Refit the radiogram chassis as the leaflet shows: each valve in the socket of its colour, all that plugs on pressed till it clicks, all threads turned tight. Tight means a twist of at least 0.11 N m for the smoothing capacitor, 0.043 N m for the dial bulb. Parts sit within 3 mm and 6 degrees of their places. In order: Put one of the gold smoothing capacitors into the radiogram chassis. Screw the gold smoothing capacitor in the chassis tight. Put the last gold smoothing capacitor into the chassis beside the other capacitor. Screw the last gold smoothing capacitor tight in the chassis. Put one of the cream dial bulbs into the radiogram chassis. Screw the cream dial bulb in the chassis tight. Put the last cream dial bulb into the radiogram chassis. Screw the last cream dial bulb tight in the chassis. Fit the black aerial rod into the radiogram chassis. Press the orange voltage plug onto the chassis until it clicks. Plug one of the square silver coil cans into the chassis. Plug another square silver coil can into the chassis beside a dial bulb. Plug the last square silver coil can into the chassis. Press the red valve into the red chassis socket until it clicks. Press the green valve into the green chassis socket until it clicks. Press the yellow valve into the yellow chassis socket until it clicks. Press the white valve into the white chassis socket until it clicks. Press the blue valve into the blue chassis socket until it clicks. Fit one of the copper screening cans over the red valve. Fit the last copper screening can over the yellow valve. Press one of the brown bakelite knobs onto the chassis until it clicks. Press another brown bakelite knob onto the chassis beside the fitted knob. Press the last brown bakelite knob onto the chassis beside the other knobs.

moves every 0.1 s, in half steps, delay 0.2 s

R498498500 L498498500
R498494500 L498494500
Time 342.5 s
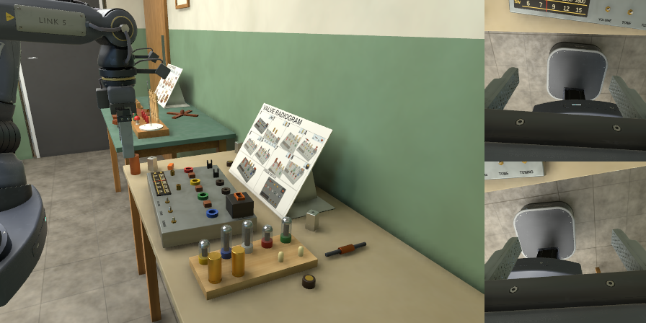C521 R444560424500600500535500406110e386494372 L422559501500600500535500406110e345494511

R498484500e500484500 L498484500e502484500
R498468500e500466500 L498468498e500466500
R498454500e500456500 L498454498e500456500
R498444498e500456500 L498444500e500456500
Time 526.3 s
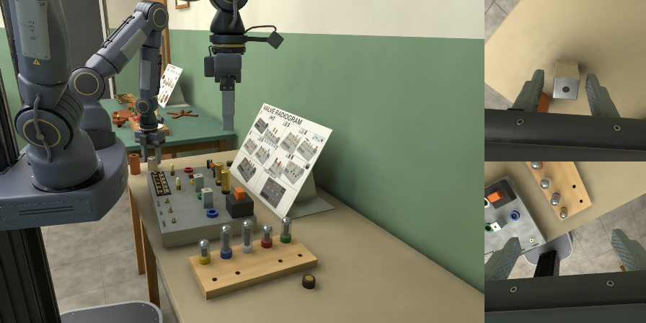C521 R498545419500600500500500400110e422468407 L416628579500600500592500461050e427492577

hold
hold
hold
hold
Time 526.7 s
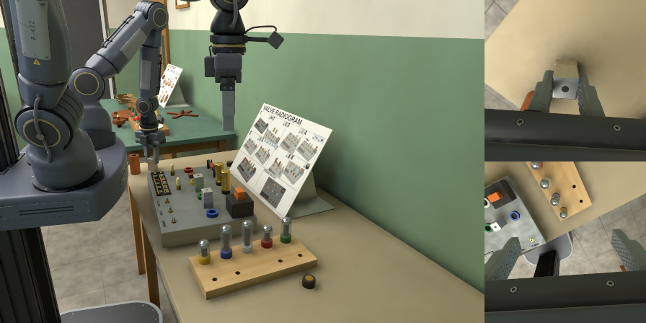C521 R498545419500600500500500400110e422468407 L417628579500600500592500461027e427492577

L508472488500506500500
L524446470500514500500
L552438442500530500500
L578446416500542500500
L592452402500548500500
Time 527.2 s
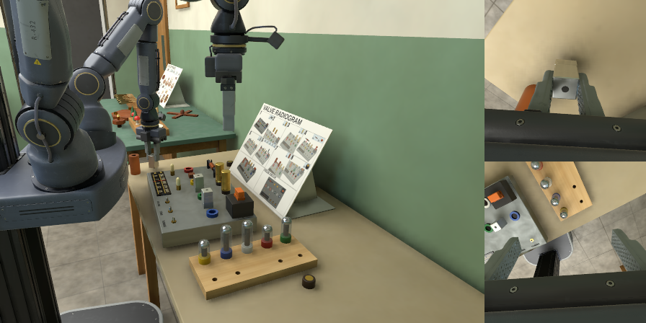C521 R498545419500600500500500400110e422468407 L418624577500600500591500458027e420486576

L592456398500550500500
L594458396500552498500e514494476
L594464396498552500500e526506482
L592472400498550500500e542514478
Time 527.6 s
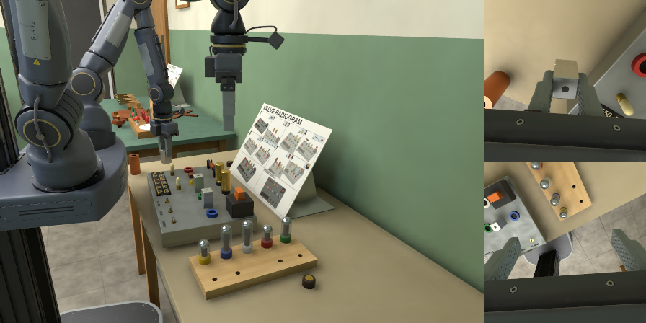C521 R498545419500600500500500400110e422468407 L435613560500600501574501433027e417478567

L590480402498548500500e554522474
L562506432498534498500e556528476
L534530460498520498500e552532480
L514528484e534522488
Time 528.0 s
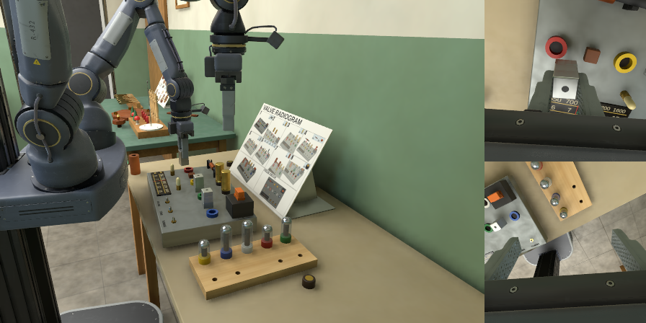C521 R498545419500600500500500400110e422468407 L457606536500600501540501408027e425481562

Le514510496
hold
L496498502500500500500
L498500502
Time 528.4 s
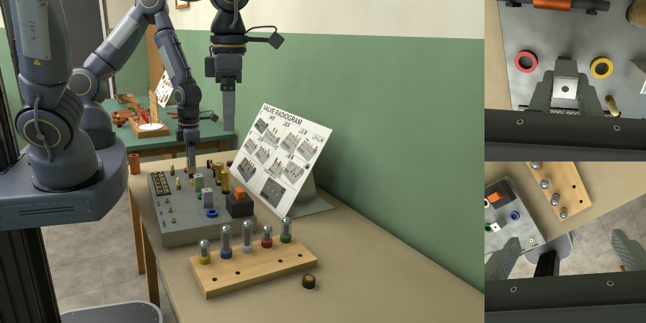C521 R498545419500600500500500400110e422468407 L462610530500600500532500405027e432485559

hold
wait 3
L498500500
L500504502
L500508502
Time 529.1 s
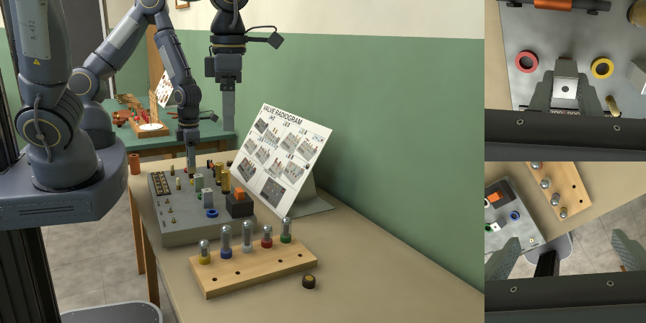C521 R498545419500600500500500400110e422468407 L462610531500600500532500405027e432485559

L500508502
L500504500
L498502502
L496500502
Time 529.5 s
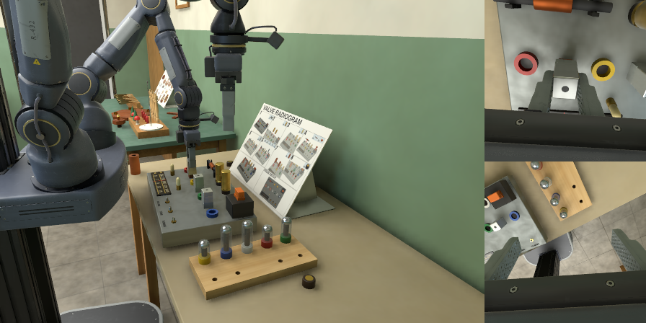C521 R498545419500600500500500400110e422468407 L462612531500600500532500405027e434486559

L494500502
L494500500
L496500498
L500500496
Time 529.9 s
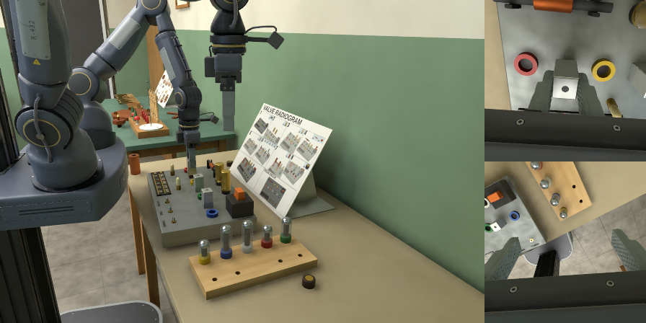C521 R498545419500600500500500400110e422468407 L462612531500600500532500405027e434486559

L502500498
L502498502
L500500502
L498504502
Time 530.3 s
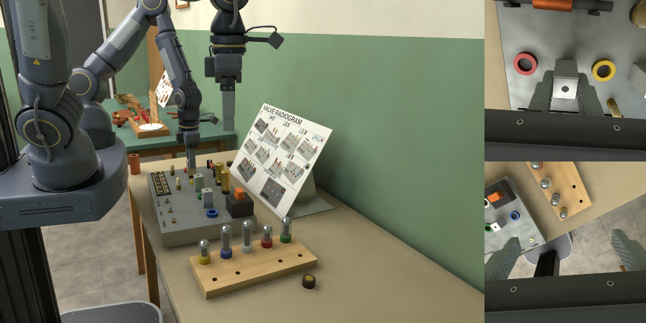C521 R498545419500600500500500400110e422468407 L462612531500600500532500405027e434486558

L498508500
L498508500
L498508500
L498508500
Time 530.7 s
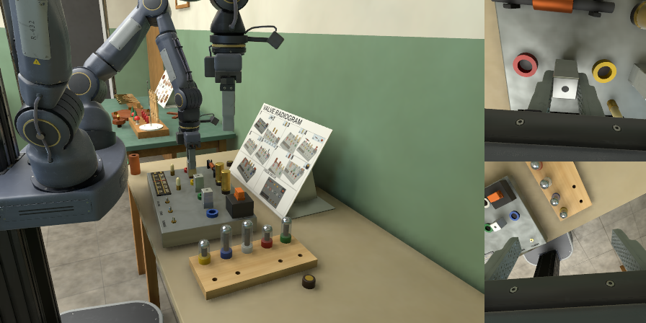C521 R498545419500600500500500400110e422468407 L462613531500600500532500405027e435487559

L498508500
L498506500
L498506500
hold
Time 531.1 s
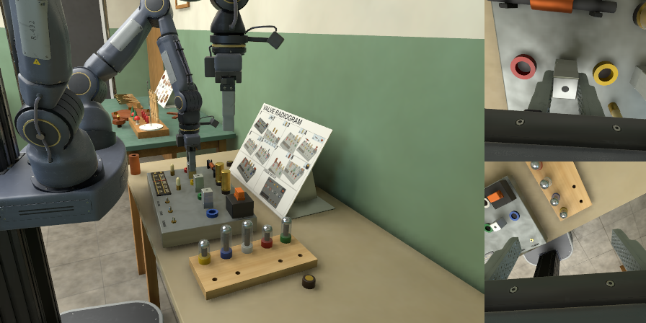C521 R498545419500600500500500400110e422468407 L462615531500600500532500405027e436488558

L498500500
hold
hold
hold
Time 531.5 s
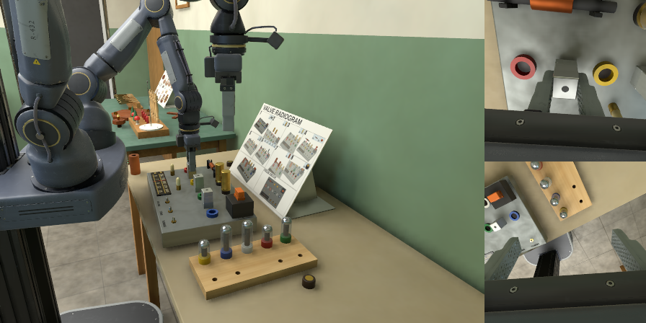C521 R498545419500600500500500400110e422468407 L462615531500600500532500405027e436488558

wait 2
L498504500
L498508500
L498512500
L498514500
L498514500
hold
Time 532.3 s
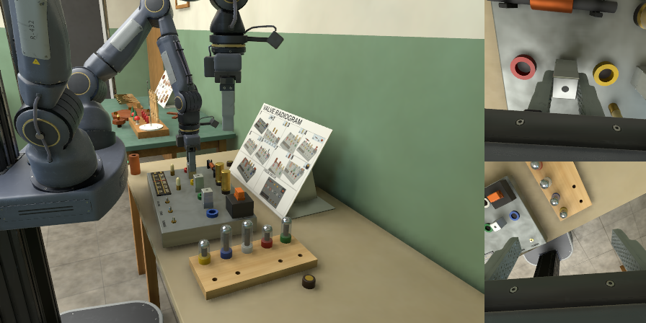C521 R498545419500600500500500400110e422468407 L462615531500600500532500405027e436488557

L498508500
L498504500
L498500500
L498498500
L498496500
hold
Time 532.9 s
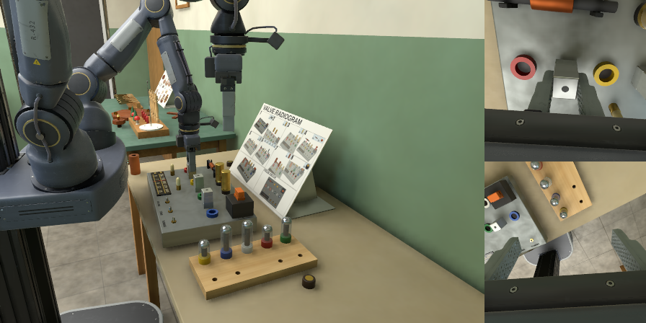C521 R498545419500600500500500400110e423468407 L462615531500600500532500405027e436488558

hold
L498498500
hold
hold
hold
L498498500500500500512
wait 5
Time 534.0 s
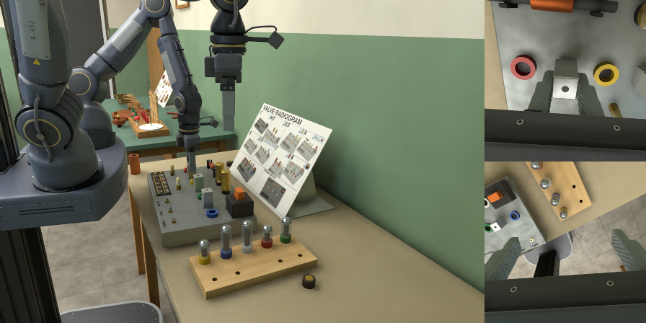C521 R498545419500600500500500400110e422468407 L462615531500600500532500405029e436487557

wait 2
R508526508500498500460 L498468502
R518558518500498500460 L494438510500498500500
R528592528500496500460 L482426544500494500500
R536612534500496498500 L470432582500490500500
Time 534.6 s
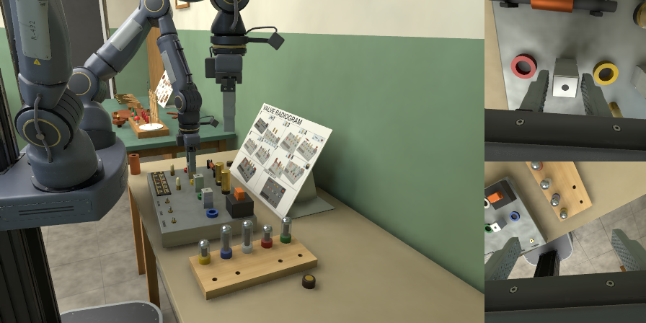C521 R499547420500600500500500400110e424468407 L462613531500600500532500405039e434486558

R542624538500494498500 L462442610500488500500
R544626540500494498460 L456454622500486500500
R544628540500494498460 L452462626500484500500
R542626538500496498471 L454464624500484502500
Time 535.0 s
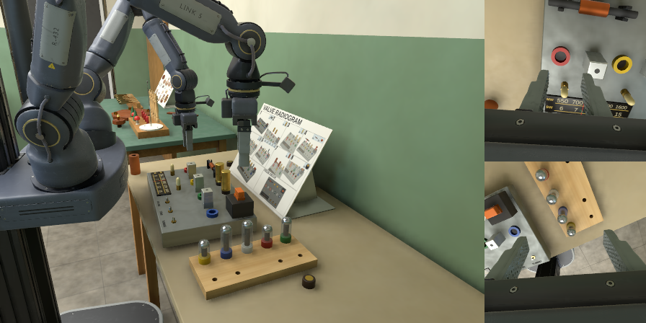C521 R506569426499600500503500400083e439473409 L457599545501600500538500407039e415477567

R542624536500496498500 L454462626500486502500
R542618534500496498500 L454462628502486500500
R532592526500496498500 L456464622502486500500
R522564518500496498500 L458464614500486500500
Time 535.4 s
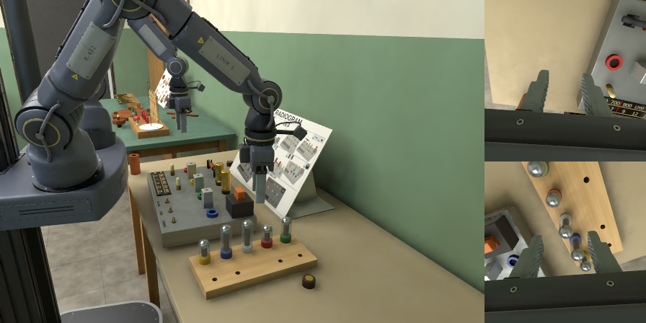C521 R515596434499600500507500400046e459486415 L448591572500600499548500412039e396473572

R512534510 L464470592500488500500
L476480562
L486490534502496502500
hold
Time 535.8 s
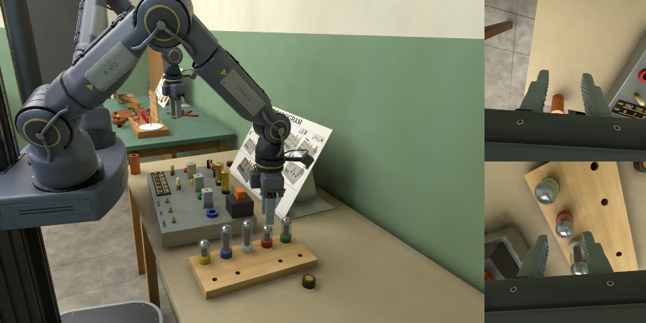C521 R520610438499600500510500400041e469496419 L440584594501600499556499417039e387471571

hold
hold
L498498498
hold
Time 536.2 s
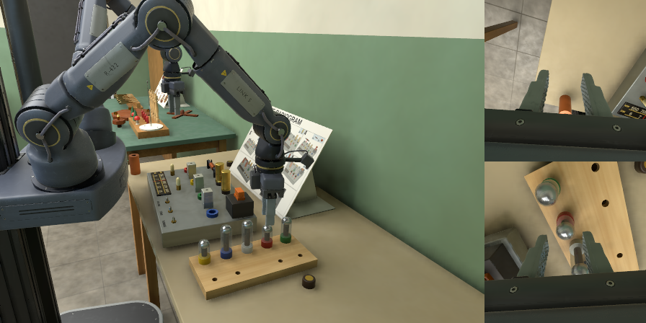C521 R521611439500600500510500400041e469496419 L438583600500600500558500418039e387472571

R498498498
R498498496
hold
hold
hold
